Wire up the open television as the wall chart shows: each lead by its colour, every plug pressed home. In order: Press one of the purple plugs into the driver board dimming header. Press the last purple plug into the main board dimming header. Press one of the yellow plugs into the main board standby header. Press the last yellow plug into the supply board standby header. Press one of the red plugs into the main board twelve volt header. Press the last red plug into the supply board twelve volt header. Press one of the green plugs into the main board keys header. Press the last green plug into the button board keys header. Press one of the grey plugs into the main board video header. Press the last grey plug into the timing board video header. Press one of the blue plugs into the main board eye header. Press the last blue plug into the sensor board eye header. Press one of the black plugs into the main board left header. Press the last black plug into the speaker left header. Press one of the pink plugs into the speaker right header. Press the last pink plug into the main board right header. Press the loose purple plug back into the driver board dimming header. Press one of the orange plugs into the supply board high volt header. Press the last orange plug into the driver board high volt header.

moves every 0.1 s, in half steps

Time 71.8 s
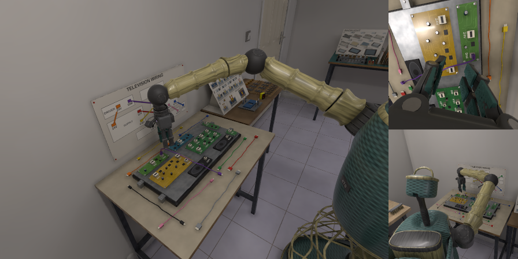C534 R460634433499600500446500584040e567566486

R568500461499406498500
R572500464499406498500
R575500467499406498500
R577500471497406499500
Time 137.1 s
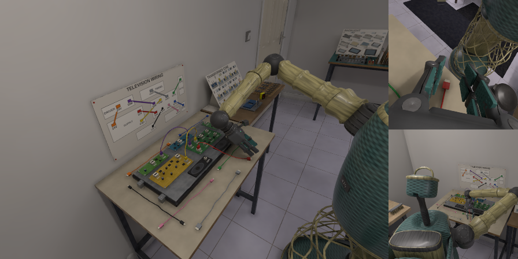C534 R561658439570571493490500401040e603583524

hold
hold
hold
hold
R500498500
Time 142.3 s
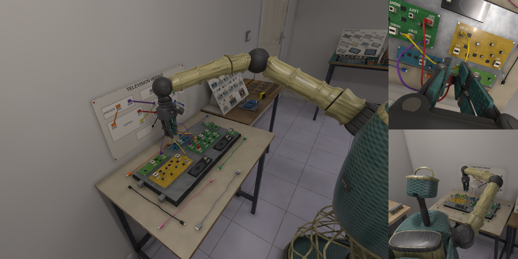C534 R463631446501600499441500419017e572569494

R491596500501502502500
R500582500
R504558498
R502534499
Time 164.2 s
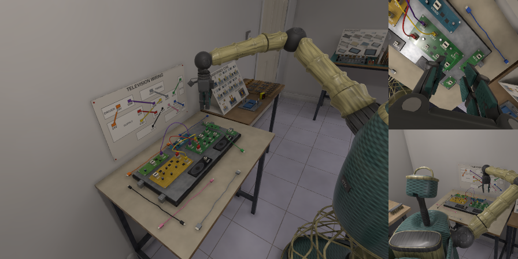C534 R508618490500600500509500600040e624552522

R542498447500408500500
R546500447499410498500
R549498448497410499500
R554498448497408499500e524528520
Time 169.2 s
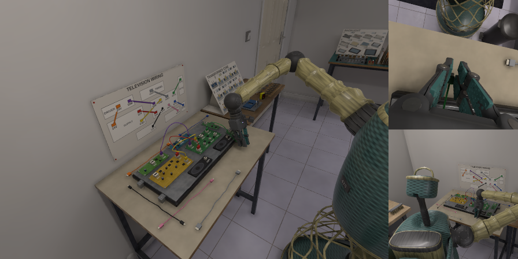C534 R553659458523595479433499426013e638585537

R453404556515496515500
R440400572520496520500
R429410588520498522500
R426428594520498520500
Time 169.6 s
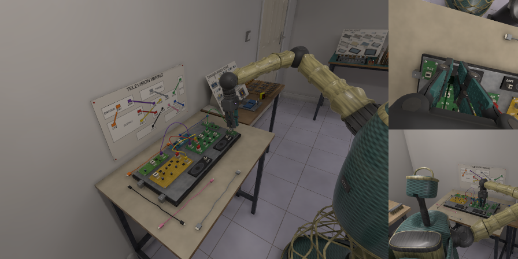C534 R540638475509599491435499424013e641578537

R422456596516496517500e492490497
R420480596515496513500e481500497
R420496601510496509500e473498494
R420504601
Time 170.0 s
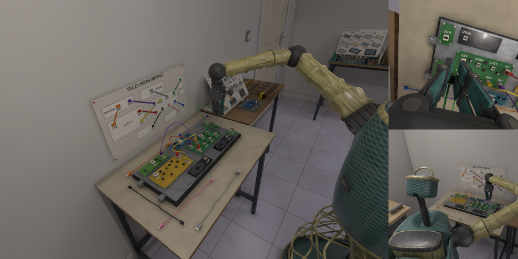C534 R522634497501600499437500422013e637577535

R419512599503496503500
R421522598
R429542588503498501500
R442558576503498501507
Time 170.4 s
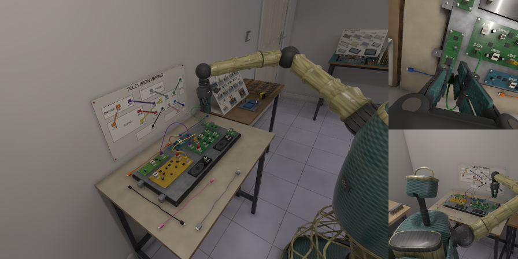C534 R506640516502600499439500421013e626577532

R455566557503496503500
R470562537
R483546516
R493528505501500502500
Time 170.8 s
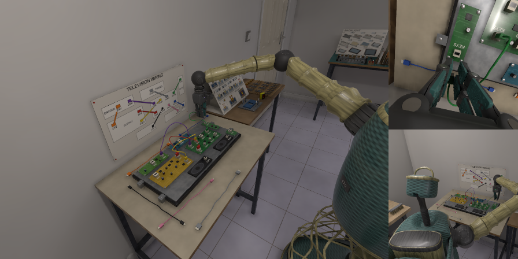C534 R500652523500600500440500420013e620580531

R500512500
hold
hold
hold
R512510493
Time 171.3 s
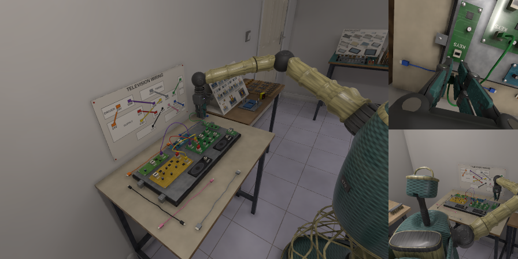C534 R500653524500600500440500420013e620581531

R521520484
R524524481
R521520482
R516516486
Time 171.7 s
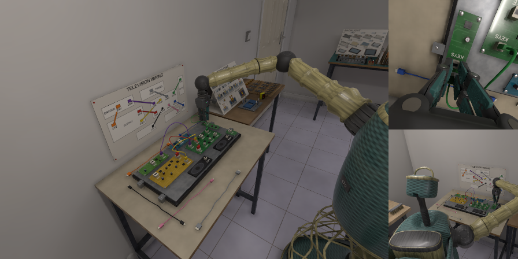C534 R504657521500600500440500420013e624583533

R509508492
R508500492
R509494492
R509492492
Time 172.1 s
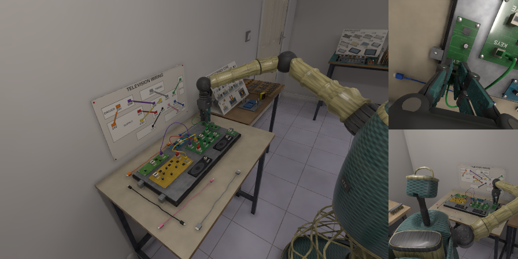C534 R507659519500600500440500420013e625583534

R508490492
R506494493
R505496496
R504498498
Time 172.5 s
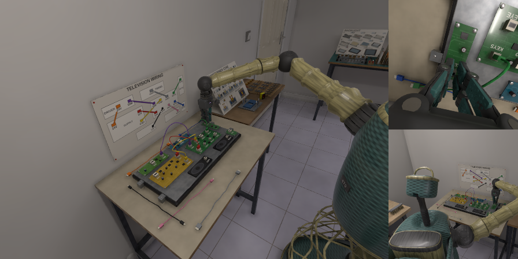C534 R508657518500600500440500420010e627583534

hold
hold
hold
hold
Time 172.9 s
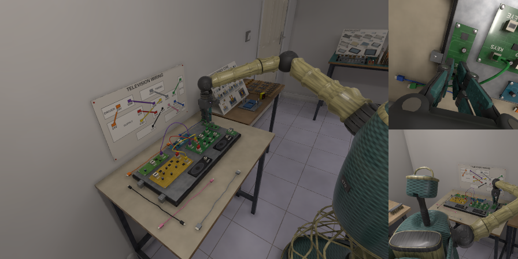C534 R509657518500600500440500420010e627583534

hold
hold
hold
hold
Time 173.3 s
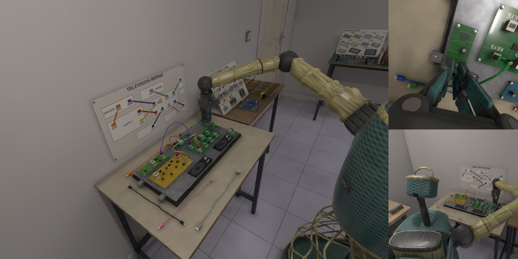C534 R509657518500600500440500420010e627583534

hold
R499482498500500500530
R499460498500502500500
R497428497500514500500
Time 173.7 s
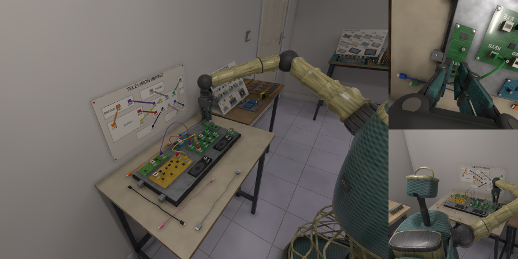C534 R508653518500600500440500420024e627582534

R495408498502530499500
R489412500502554499500
R486434502502574499500
R483464505502586499500
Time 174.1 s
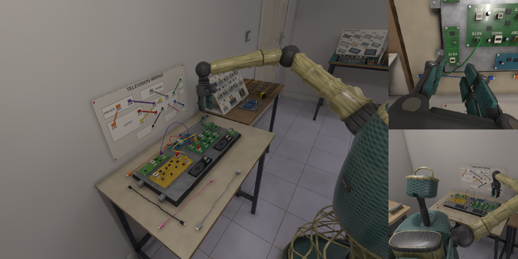C534 R507636518500600500414500449040e626574532

R481488511500592500500
R479498516500594500500
R478500519502594499500
R478498520502594499500
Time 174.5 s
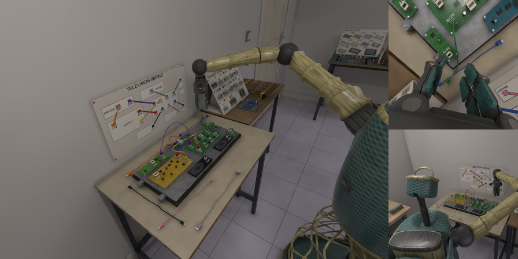C534 R502634521501600500402501518040e622571529

R481498526503594501500
R484498529503594501500
R487498530502594499500
R490498531502594499500
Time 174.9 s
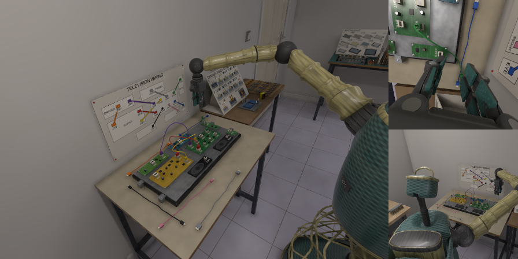C534 R498634528501600500438501578040e618568526

R495500533503594501500
R501498532503594501500
R506498533503594501500
R510498528503594501500
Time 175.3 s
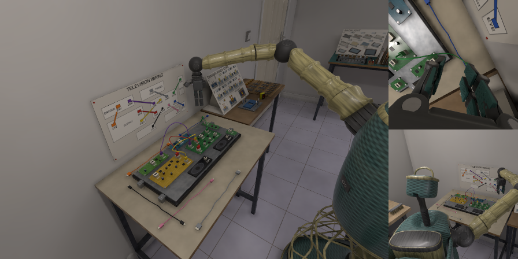C534 R498634535500600500505500600040e617566525

R515498528500594500500
R521498528500594500500
R526500524502594499500
R525498522502594499500
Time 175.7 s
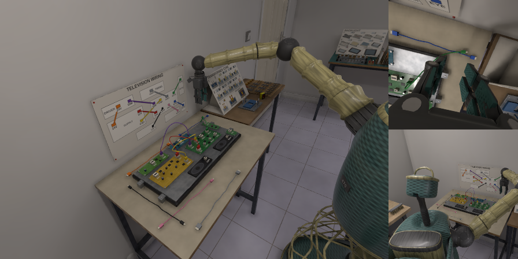C534 R502634542500600499570500572040e621564526

R523496523502594499500
R515498528502594499500
R506500533502592499500
R501500528509584500500
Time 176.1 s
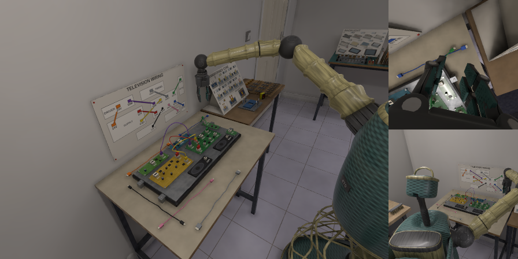C534 R505634548500600500600500508040e623562526

R499500522521570497500e486478484
R495510518534546494500
R489530516547524488500
R488556507556508484500
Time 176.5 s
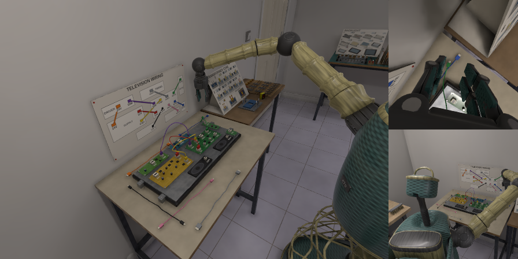C534 R504638553507597522596500470040e616556520

R490574502557500481500
R492578497556498482500
R492572492552498484500
R496552491540498487500
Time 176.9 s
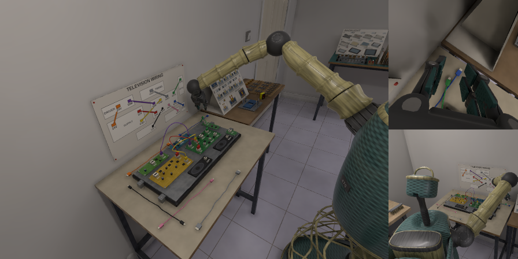C534 R502654553519579558595500469040e597553508

R499532492525498491500
R500514496512498497500
hold
hold
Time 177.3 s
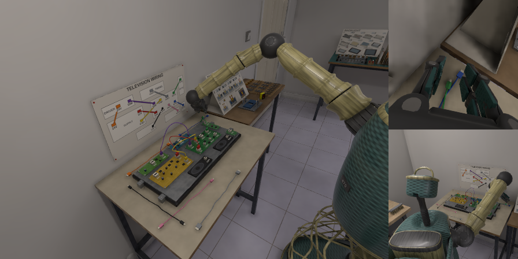C534 R502659553521571567595500470040e591554503

hold
R500510496502504499482
R502524495502510499500
R501530493500512500500
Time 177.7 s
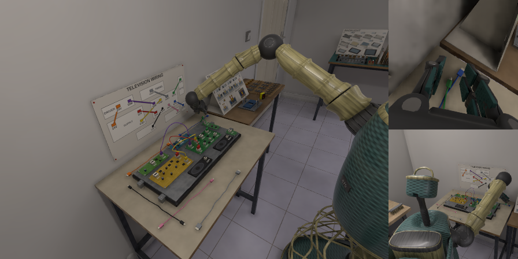C534 R502661552523571567594500467040e588555502

R502528495500510500500
R503524497500506500500
R501518497
R501510497
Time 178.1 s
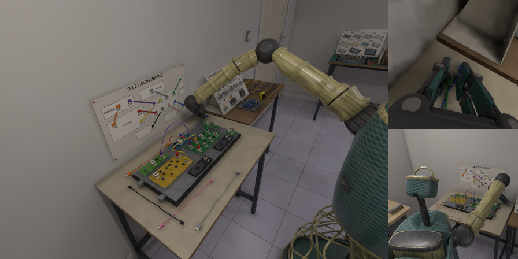C534 R502667551527571565592500462022e586559502

hold
hold
hold
R500498500
R500496500500498500486
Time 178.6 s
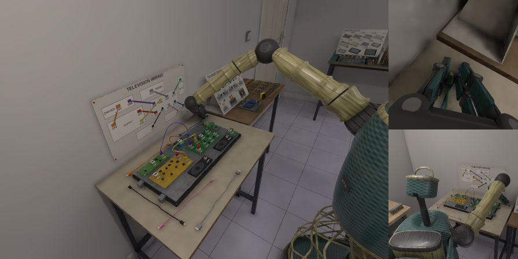C534 R502667551527571565592500462022e586559502

hold
hold
hold
R500498500
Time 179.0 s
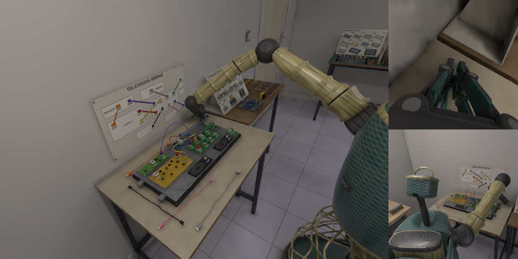C534 R502667551526571566593500463009e586559502

R500484496498500501497
R500464489495502502500
R500434476482506508500
R503410462467510515500
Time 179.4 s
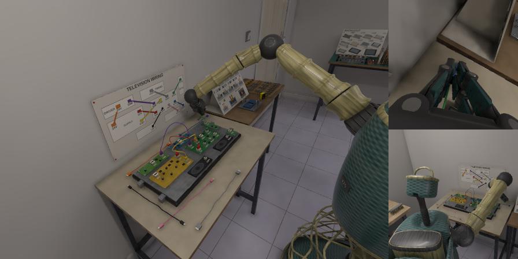C534 R502657548525578558592501460008e591555504

R504396444452514521500
R503398429442516528500
R500422417441518530500
R502454410446518531500
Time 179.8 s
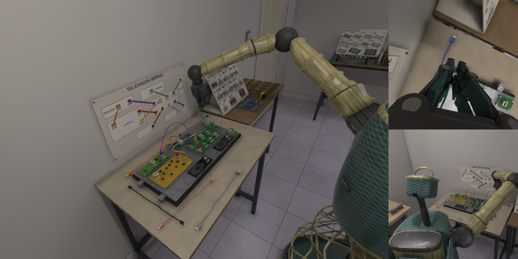C534 R503638532510597520586501450008e611550514

R501502412457516526500
R501540423469516518500
R499562439483514510500
R500564456493510503500
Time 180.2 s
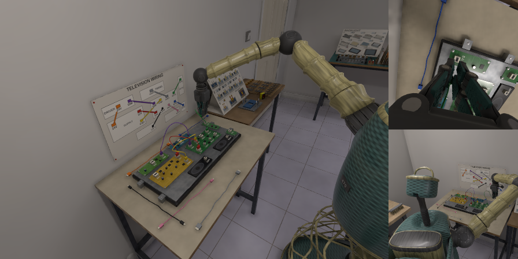C534 R503647517500600501581501441008e619555521

R500548476
R500530491
R501514497498500501500
hold
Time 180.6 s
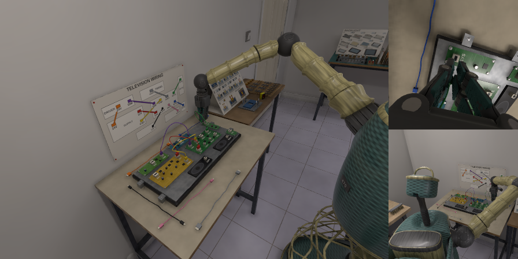C534 R503653515500600500580500440008e617557521

hold
hold
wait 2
R506508504
R509516509
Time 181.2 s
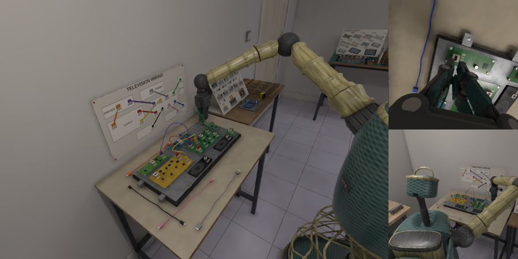C534 R504653515500600500580500440008e618558522

R510520513
R510520513
R509516509
R507508506
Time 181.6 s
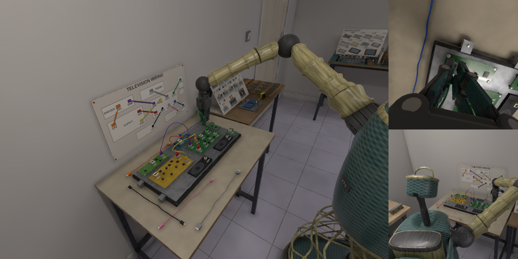C534 R506658518500600500580500440008e619560523

R507502506
R508498508
R505494507
R508492508
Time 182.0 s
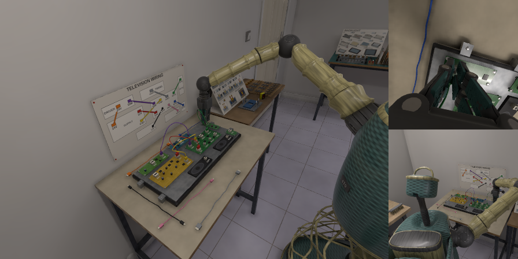C534 R506658519500600499580500440008e620560524

R508494509
R508496509
R506498508
hold
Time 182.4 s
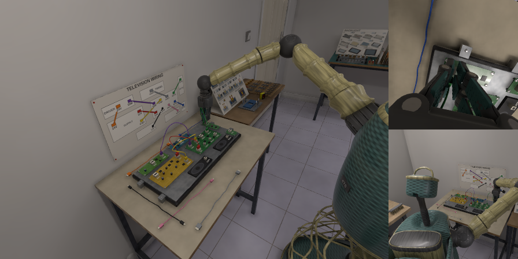C534 R507657520499600499580500440008e622560525

hold
R503502503
hold
R507502506
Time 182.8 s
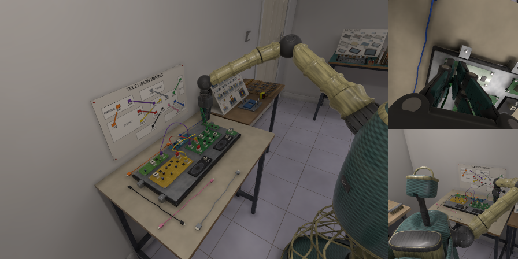C534 R507657521499600499580500440008e622560525

R508502508
hold
hold
hold
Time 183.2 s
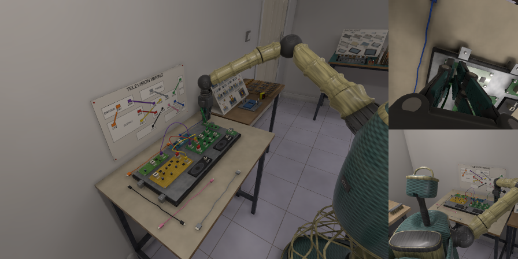C534 R508657521499600499580500440008e622560525

R504504505
R507504506
hold
R504504505
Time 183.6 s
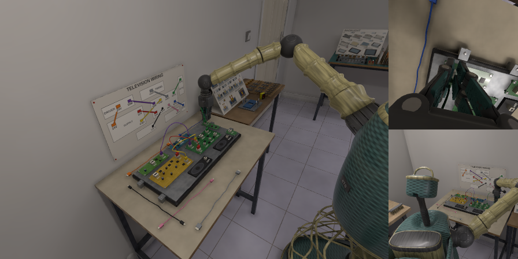C534 R508657522499600499580500440008e623561525

hold
hold
R503504501
R500504500
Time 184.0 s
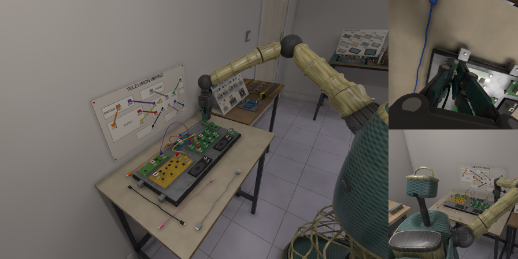C534 R508657522499600499580500440008e623561525

hold
hold
R502498499
hold
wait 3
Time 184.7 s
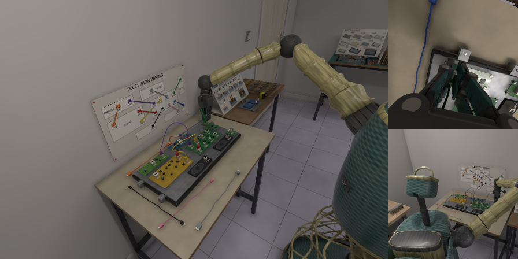C534 R508657522500600500580500440008e622560525

R502488499
R502480499
R507482506
R509492511
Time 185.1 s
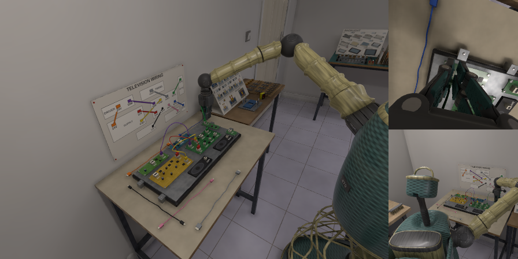C534 R509654522500600500580500440008e624560525

R507500510
R504502505
hold
hold
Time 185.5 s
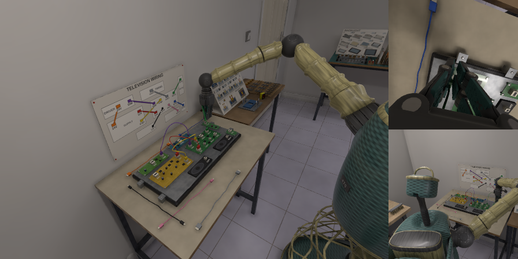C534 R510655524500600500580500440008e625560526

hold
R500500500
hold
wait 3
R502498499
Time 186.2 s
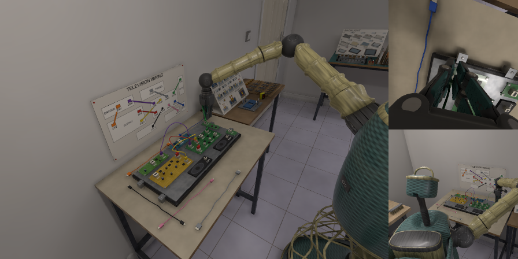C534 R510655524500600500580500440008e625560526

hold
hold
hold
R499504498
R498508496
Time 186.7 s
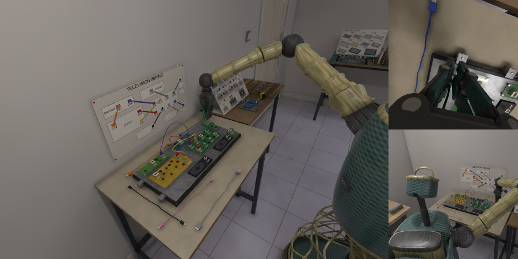C534 R510656524500600500580500440008e625560526

R498512496
R499510498
R502508499
hold
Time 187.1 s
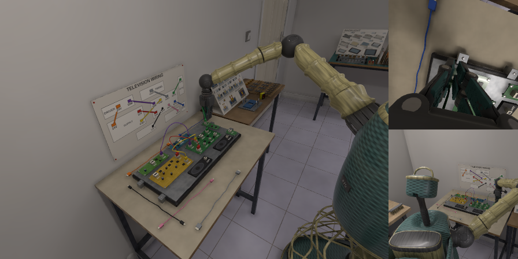C534 R510657524499600500580500440008e624561526

hold
R500498500
R500492500
R503490501
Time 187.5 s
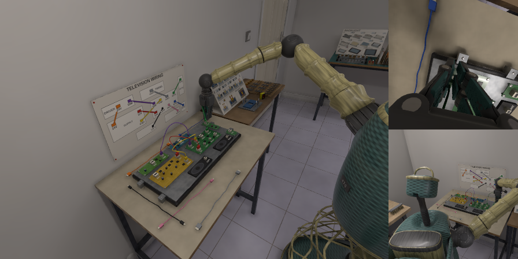C534 R510656524500600500580500440008e624561526

R505494502
hold
R500498500
hold
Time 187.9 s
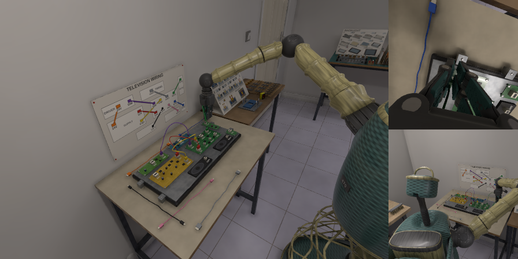C534 R511655525500600500580500440008e625560526

hold
R501502497
R501506497
R499508498
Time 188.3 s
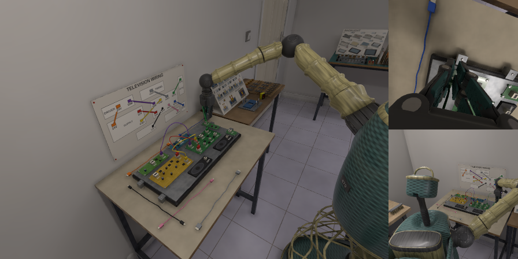C534 R511656525500600500580500440008e625561526

R499508498
hold
hold
R499500498
R499492498
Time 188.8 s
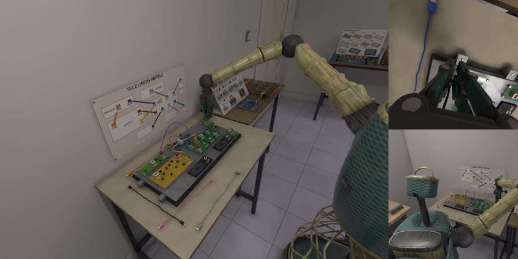C534 R511656525500600500580500440008e625561526

R498492495
R497494493
R498496495
hold
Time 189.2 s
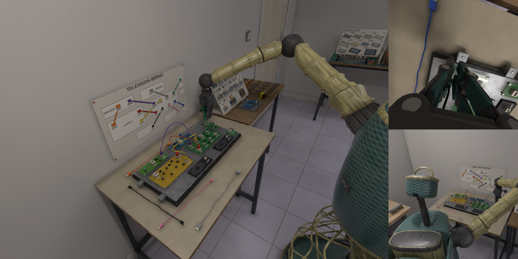C534 R510655524500600500580500440008e624560526

hold
R500502500
R499508498
R499510498
R500508500
